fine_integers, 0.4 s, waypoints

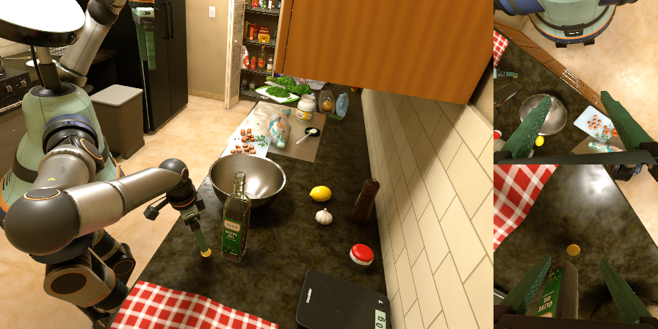R 292 -361 92, 25 -1 -97, 7 100 0, 80. L 285 -5 460, 0 0 -100, 0 100 0, 80. Camera 79 -895 715, 45 70 -56, 87 -49 8
29164,-36099,9221,1035,28834,-84,8000,28484,-471,45960,43,-31412,34,8000

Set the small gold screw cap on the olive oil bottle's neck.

29343,-36209,8250,1039,28838,-103,7467,28466,-464,45960,42,-31412,32,8000
